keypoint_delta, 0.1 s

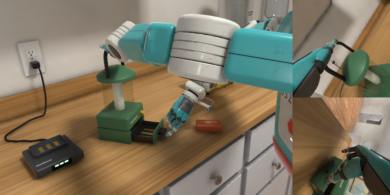R 41 349 612, -63 75 20, -23 7 -97, 46, tips 9 -8 81, 9 68 82, 4 29 47, -6 27 40, -15 27 36. L -79 173 640, -15 86 49, 26 51 -82, 22, tips 37 -69 49, 18 -97 61, 2 -103 65, -12 -95 65, -26 -82 56. Camera 390, -3 39 92, 100 7 0

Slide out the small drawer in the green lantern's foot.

R511491492498499501517515491t501500500i500501500m500500502r500500503l501499504 L499506504500495506508514481t501500501i496519516m502509509r500501501l500500499
